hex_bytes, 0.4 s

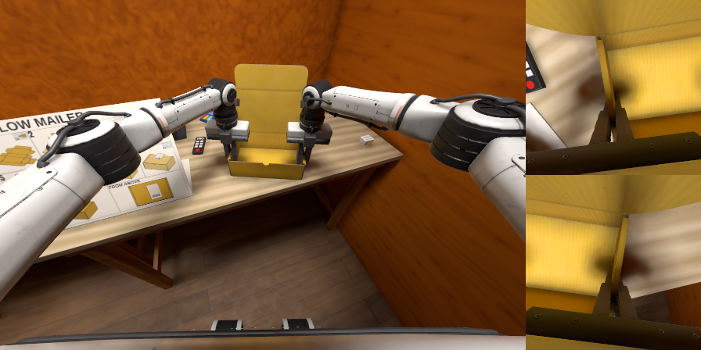R 139 458 454, 0 100 0, 100 0 -8, 10. L -110 459 470, -1 100 0, 100 1 -8, 9. Base. Head -1 49. Camera 1284, 0 75 66, 100 0 0

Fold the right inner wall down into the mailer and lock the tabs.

7FA7FF7F98018087FCCF180480280E7F27FC7F4CFF800800800800800
